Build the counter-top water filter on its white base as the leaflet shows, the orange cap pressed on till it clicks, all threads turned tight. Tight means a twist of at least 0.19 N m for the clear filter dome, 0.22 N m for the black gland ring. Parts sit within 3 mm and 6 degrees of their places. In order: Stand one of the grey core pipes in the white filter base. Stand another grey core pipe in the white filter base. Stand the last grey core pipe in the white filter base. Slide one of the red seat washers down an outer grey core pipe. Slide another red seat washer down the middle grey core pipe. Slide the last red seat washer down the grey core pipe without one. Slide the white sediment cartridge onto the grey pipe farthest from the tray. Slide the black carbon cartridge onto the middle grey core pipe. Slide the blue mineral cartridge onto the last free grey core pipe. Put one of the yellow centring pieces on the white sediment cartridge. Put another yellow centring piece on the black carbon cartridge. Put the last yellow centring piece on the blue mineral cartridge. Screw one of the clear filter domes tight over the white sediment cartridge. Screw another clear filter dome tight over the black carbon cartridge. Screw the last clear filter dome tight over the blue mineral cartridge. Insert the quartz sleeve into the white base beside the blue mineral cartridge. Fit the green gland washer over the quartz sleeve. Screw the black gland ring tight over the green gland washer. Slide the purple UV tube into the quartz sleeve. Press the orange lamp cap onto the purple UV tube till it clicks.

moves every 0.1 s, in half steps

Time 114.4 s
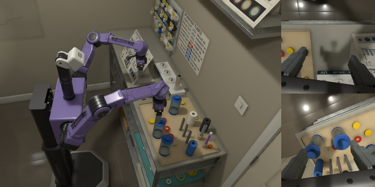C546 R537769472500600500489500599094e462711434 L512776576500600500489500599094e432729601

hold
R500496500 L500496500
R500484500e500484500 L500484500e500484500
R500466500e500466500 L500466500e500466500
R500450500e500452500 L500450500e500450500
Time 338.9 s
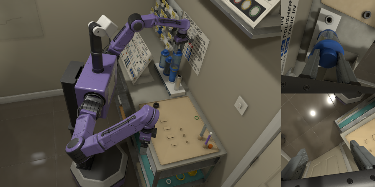C546 R517742404500600500513500599094e446726384 L582749609500600499414499449037e501684585

L517530563501460498500
L509538533501478498500
L502528511
hold
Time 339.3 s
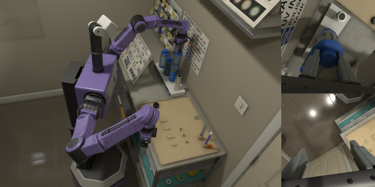C546 R518742404500600500513500599094e446726384 L583755616500600500422500437037e505687588

hold
hold
hold
L501518503
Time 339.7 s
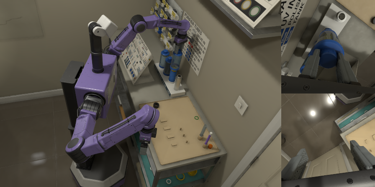C546 R517742404500600500513500599094e446726384 L583755616500600500422500437037e505687588

L501538503
L499562502
L500576500
L500590500
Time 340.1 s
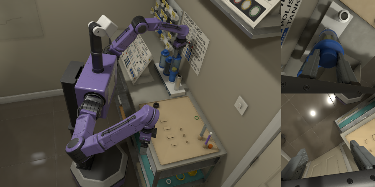C546 R517742404500600500513500599094e446726384 L583767616500600500422500437037e507688588

L500596500
L497590501
L497578501
L498558499
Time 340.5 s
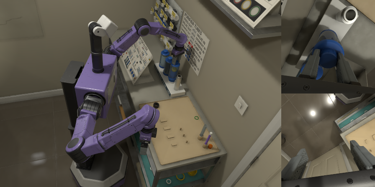C546 R518742404500600500513500599094e446726384 L583783616500600500422500437037e511692588

L498542499
L500522500
L500514500
L500508500
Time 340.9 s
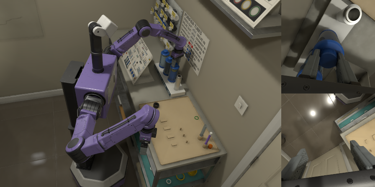C546 R518742404500600500513500599094e446726384 L583787616500600500422500437037e513695588

L500506500
L497506501
L498506499
hold
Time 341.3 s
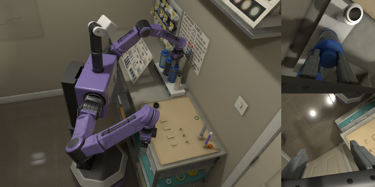C546 R518742404500600500513500599094e446726384 L583789616500600500422500437038e514695588

L500502500
hold
hold
L500500500500530500500
L500500500500564500500
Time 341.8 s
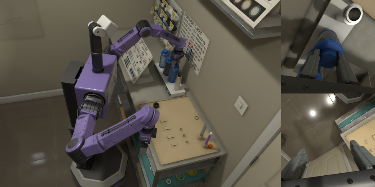C546 R517742404500600500513500599094e446726384 L583789616500600500419500441037e514695589

L498500499500600500500
L498500499500618500500e485500550
L498500499500628500500
L498500499500632500500
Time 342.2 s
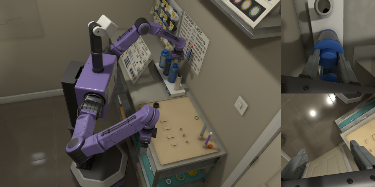C546 R518742404500600500513500599094e446726384 L583789616500600500400500506037e511695596

L498500499499634502500
L498500499499634502500
L498500499499634502500
L497500501499632502500e485524560
